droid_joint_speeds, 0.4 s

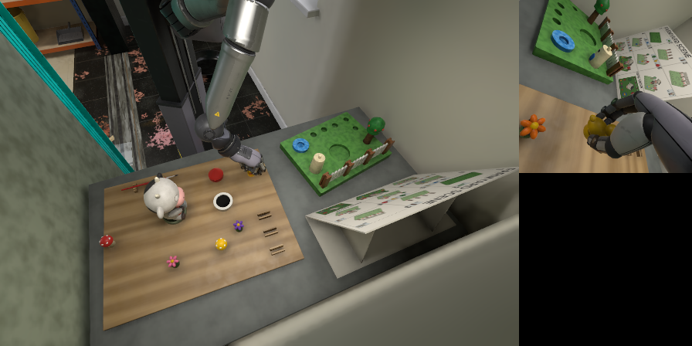R joints 124 25 -53 122 -66 62 25, 294 -420 95, 0 0 -100, 100 0 0, 21, tips 12 23 104, 20 57 106, 5 55 105, -8 36 47. Torso joints 826. Base. Camera 387 -808 702, -9 53 -84, 98 19 1

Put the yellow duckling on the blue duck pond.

[-0.06, -0.13, 0.07, -0.15, -0.42, 0.12, -0.13, 0.93, 0.000, 0.000, 0.000, 0.000, 0.000, 0.000, 0.000, 0.000, 0.000, 0.000, 0.000, 0.000, 0.000, 0.000, 0.000, 0.000]
